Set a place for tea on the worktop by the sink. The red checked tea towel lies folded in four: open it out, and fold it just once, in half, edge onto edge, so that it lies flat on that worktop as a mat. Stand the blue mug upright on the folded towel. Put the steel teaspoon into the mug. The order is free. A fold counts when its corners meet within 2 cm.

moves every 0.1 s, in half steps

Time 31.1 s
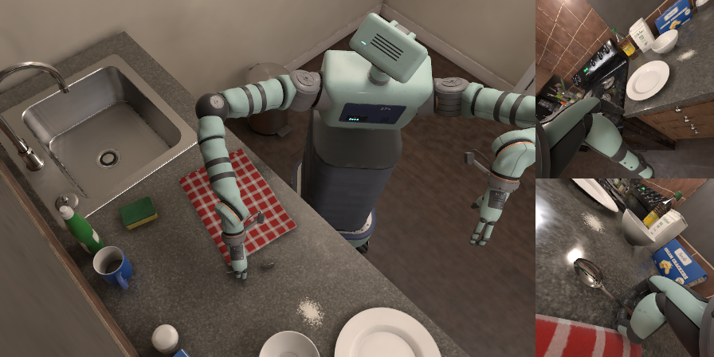C558 R489786349500600497510497401000t515532589i517542590m505536556e468723442 L632729360500600500522500598081t513510603i518411604m503411605e695707426

R502484502500500504500t500505499i500496498m500500497
R502478504498500510500i500495498
R504478504499502518500i500496498
R506478504499502524500t501505498i501495497m500501498
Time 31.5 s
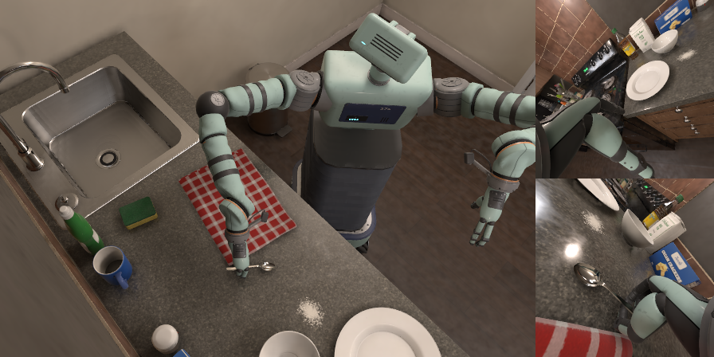C558 R489782349490599496510497401000t514533589i516541591m505536554e469721442 L632729361500600500522500598081t513510603i518411604m503411605e695707426

R506480504499500524500t501505498
R504484502499500520500
R504488502498500516500
R502490502498500512500
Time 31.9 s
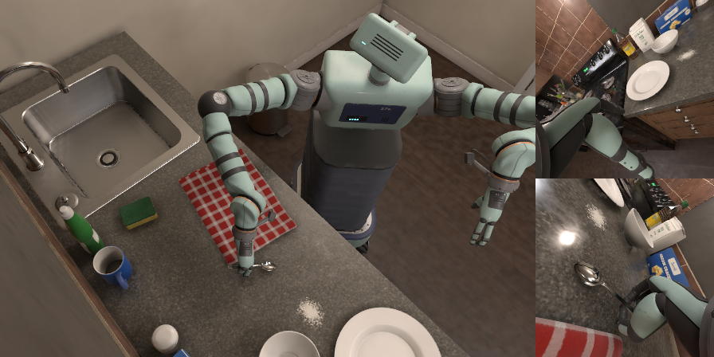C558 R490780349476597495510497401000t515533589i517541591m505537553e470718441 L632729360500600500522500598081t513510603i518411604m503411605e695707426

hold
hold
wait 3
R504496502
hold
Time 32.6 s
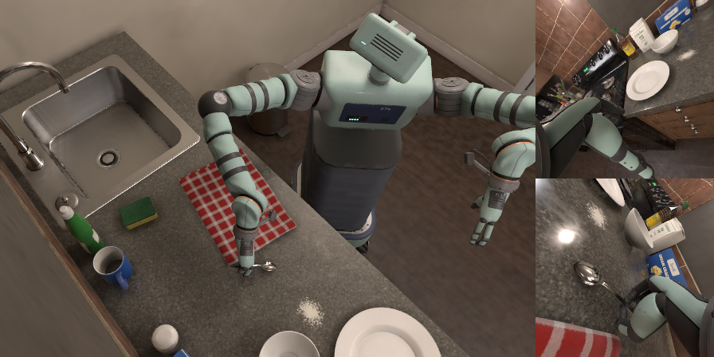C558 R490779349475597495510497401000t515533589i517541591m505537553e470718441 L632729360500600500522500598081t513510603i518411604m503411605e695707426

hold
hold
R500504502502500490500
R498514502501500480500
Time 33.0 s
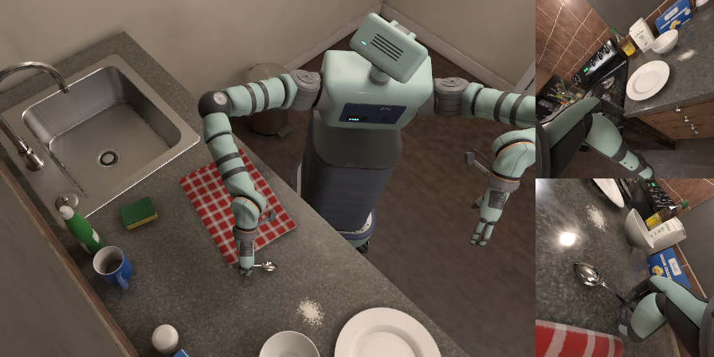C558 R490780349480598495510497401000t515533589i517541591m505537553e470719441 L632729360500600500522500598081t513510603i518411604m503411605e695707426

R496520502501500476500
R496520502501500474500
R496516502501500476500
R498510502502498484500
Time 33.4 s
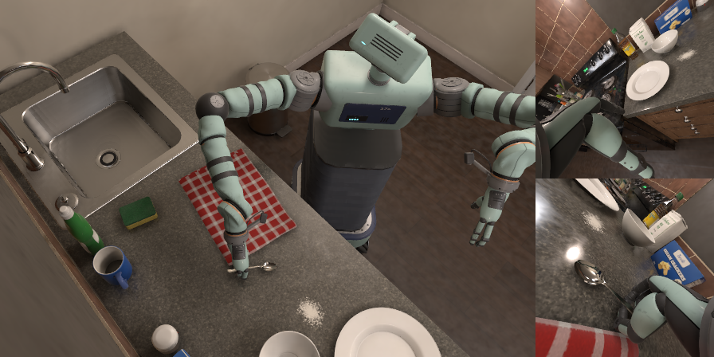C558 R490785349498600497510497401000t515533589i517541591m505537553e468722442 L632729360500600500522500598081t513510603i518411604m503411605e695707426

R500504502500498492500
hold
hold
hold
Rt500501499i500500498m500500502
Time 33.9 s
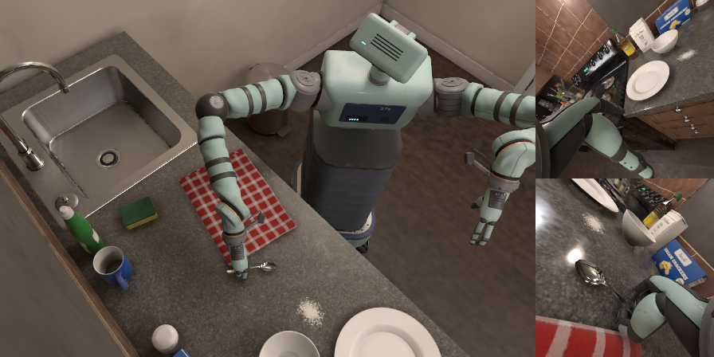C558 R490786349500600496510496401000t515533589i517541591m505537553e468723442 L632729360500600500522500598081t513510603i518411604m503411605e695707426

Rt500494501i499509500m500499506
Rt500489502i498515501m500500507
Rt500489502m500501506
Rt500492502m500500505
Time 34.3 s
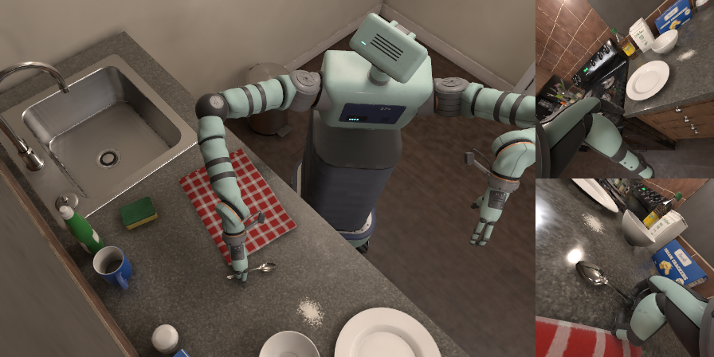C558 R490786349500600496510496401009t514525590i515555592m505537560e468723442 L632729360500600500522500598081t513510603i518411604m503411605e695707426

Rt500495501i499504500
Rt500496500
Rt500496500
hold
R500494504
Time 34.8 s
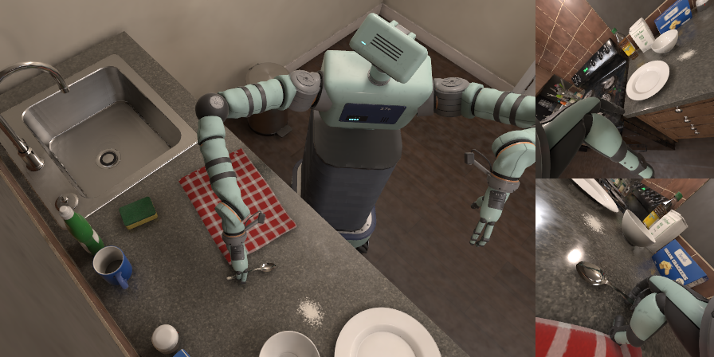C558 R490786349500600497510497401013t514521590i514557592m505536562e468723442 L632729360500600500522500598081t513510603i518411604m503411605e695707426

R502476504502502500500
R504456504t499500500
R506446504502500500500t500501500
R506444504t500502500e508480498
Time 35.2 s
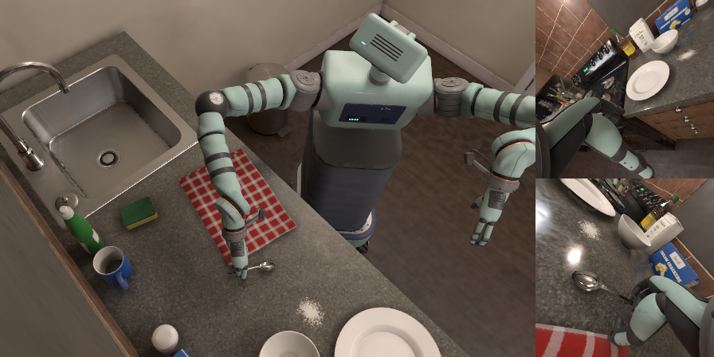C558 R490778349500600498510498401014t514520591i514558592m505536562e468721443 L632729360500600500522500598081t513510603i518411604m503411605e695707426

R506452504502500500500i500499500
R504464504
R502478502
Ri500499499
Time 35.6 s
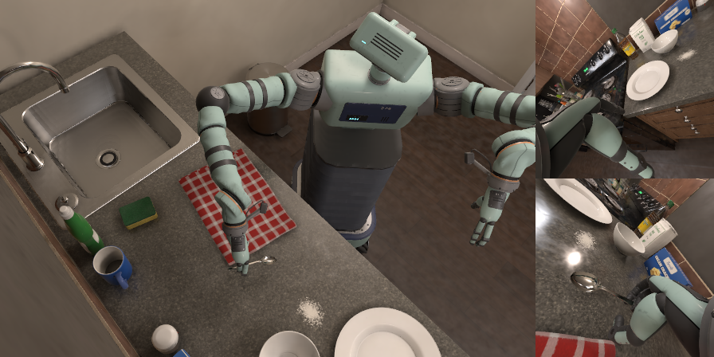C558 R491771349500600499510499400013t514522591i514557592m505536562e469718444 L632729360500600500522500598081t513510603i518411604m503411605e695707426

hold
hold
hold
Ri500500501
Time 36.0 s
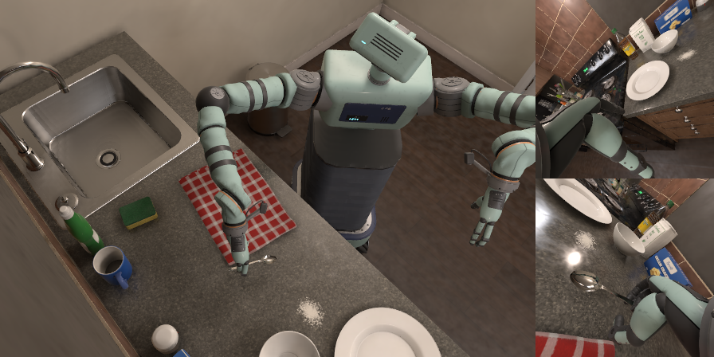C558 R491771349500600499510499400012t514522591i514557591m505536562e469718444 L632729360500600500522500598081t513510603i518411604m503411605e695707426

Rt500497504i499504506m500500505
Rt500488511i498515512m499502518
Rt500477514i500525512m498521537
Rt501473509i502527506m498549538
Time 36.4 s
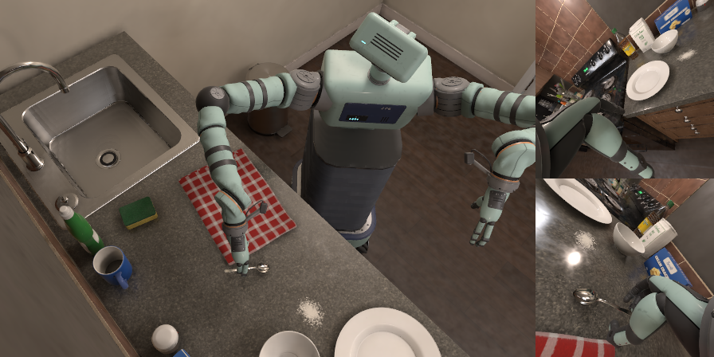C558 R491771349500600499510499400030t514512601i512571603m504538580e469718444 L632729360500600500522500598081t513510603i518411604m503411605e695707426

Rt499478502i503517501m499551525
Rt498487499i504507499
Ri503502500m500516500
hold
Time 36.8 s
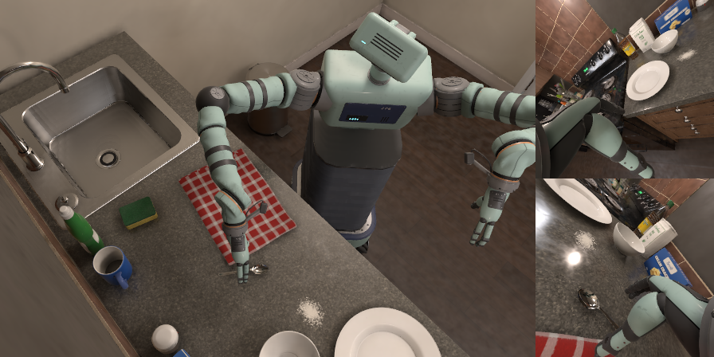C558 R491771349500600499510499400081t513490603i516588604m503587606e469718444 L632729360500600500522500598081t513510603i518411604m503411605e695707426

Ri501501500m500502500
Rt500508501i500492501m500495499
Rt500514501i500488501m500489499
Rt500516501i500488501m500489500
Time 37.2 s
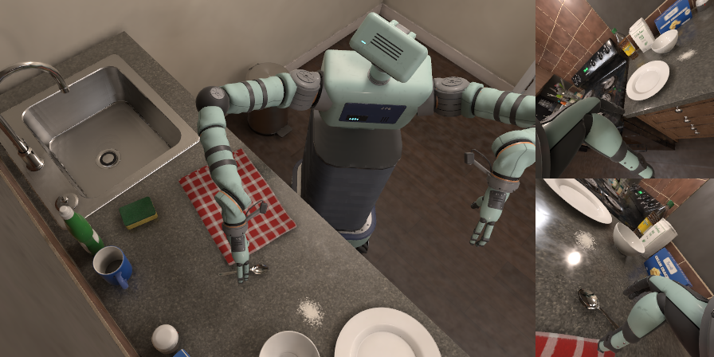C558 R491771349500600499510499400075t513496604i517582605m503585605e469718444 L632729360500600500522500598081t513510603i518411604m503411605e695707426

Rt500513500i500489500m500487500
Rt500512500i500489500m500487500
Rt500513500i500489500m500488500
Rt500512500i500489500m500488500
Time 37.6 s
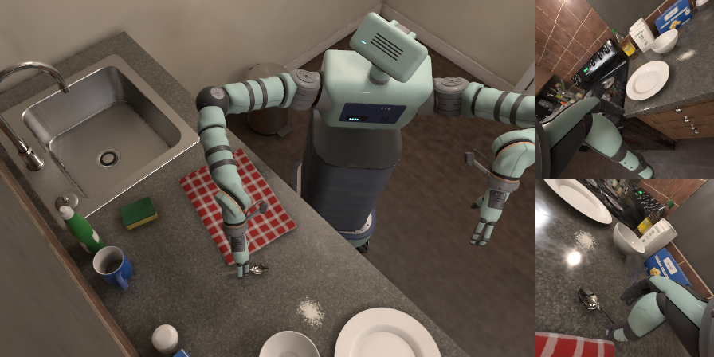C558 R491771349500600499510499400042t513514605i517567606m503568605e469718444 L632729360500600500522500598081t513510603i518411604m503411605e695707426

Rt500505500i500490500m500489500
Rt500503500i500494500m500495500
Rt500503500i500496500m500496500
Ri500497500m500499500
Rt500499500i500499500
Rt500501500i500498500m500499500
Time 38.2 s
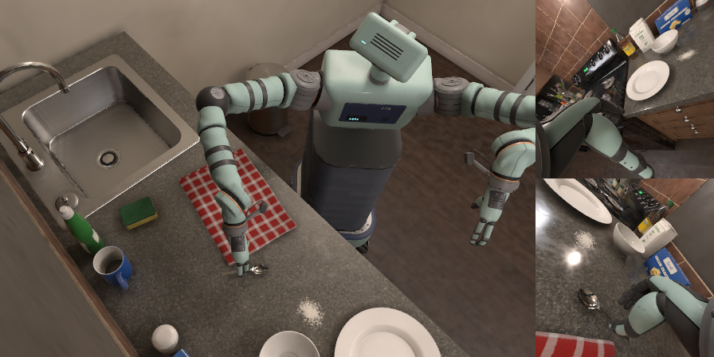C558 R491771349500600499510499400028t513519605i517558606m503560605e469718444 L632729360500600500522500598081t513510603i518411604m503411605e695707426

Ri500501500
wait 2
R486514496500502502500t500502500i500497500m500499500
R472530493i500498500
R472536493500502500500t500506499i500495499m500498500
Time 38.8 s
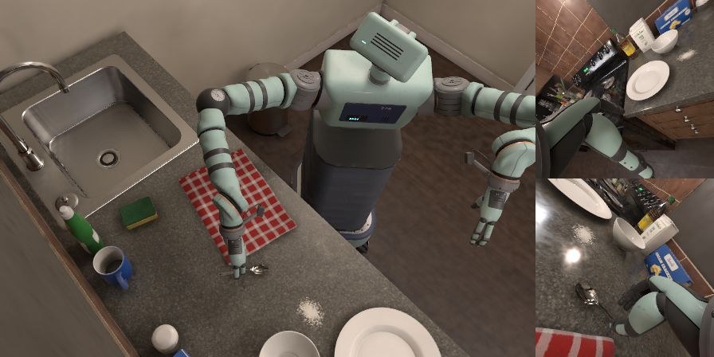C558 R488774348499600499509499400024t513521605i517557606m503558605e469719443 L632729361500600500522500598081t513510603i518411604m503411605e695707426

R480534495500502500500t500503500i500498500m500496500
R490528498t500504499i500497499m500499500
R500520502t500500501i501500500m500498500
R502510504t500502500i500498500
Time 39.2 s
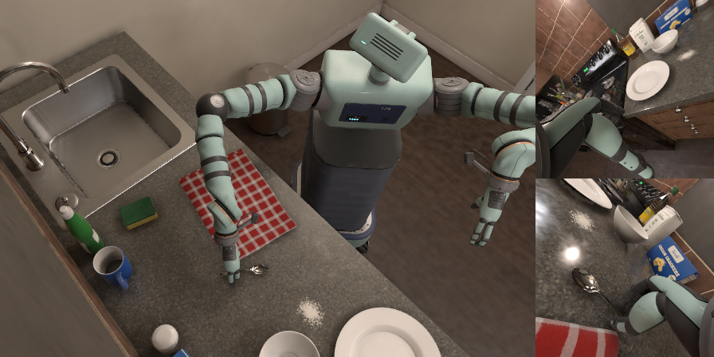C558 R485782347500600499508499400018t513525604i517554605m503556605e469722442 L632729360500600500522500598081t513510603i518411604m503411605e695707426

Rt500505498i500496499m500498499
Rt500499500i500501500m500499500
Ri500502500
hold
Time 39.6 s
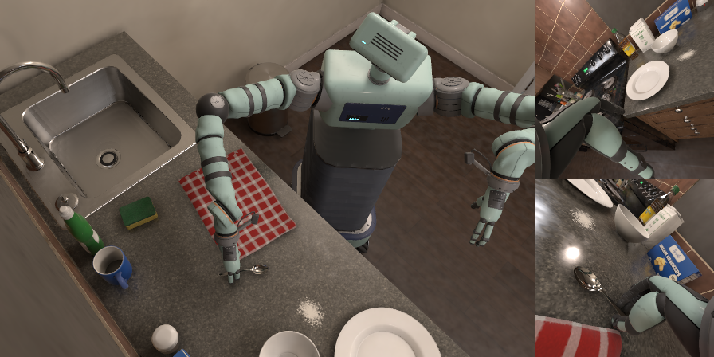C558 R485782347500600499508499400015t513526604i518554605m503555605e469722442 L632729360500600500522500598081t513510603i518411604m503411605e695707426

R502498502
hold
Rt500497500
Rt500497501
hold
Rt500497501
Rt500500501i500498500m500498500
Rt500504500i500496500m500495500
hold
